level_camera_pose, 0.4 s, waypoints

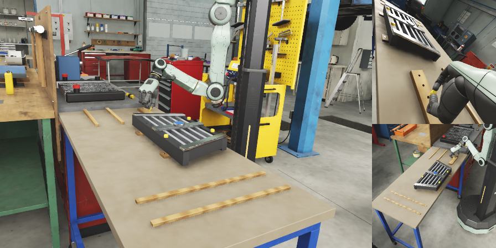R -177 360 1503, -4 99 -10, -36 -11 -93, 2, tips 22 40 128, 24 68 130, 8 52 78, -13 50 70. Base. Camera 398, 1 28 96, 100 -5 0
R456590626496599490464489407002t500500500i500500500m500500500r500500500 B500500500

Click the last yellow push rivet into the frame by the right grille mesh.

R456575616496599490464489407000t501510496i502491495m500501498r500500498 B500500501
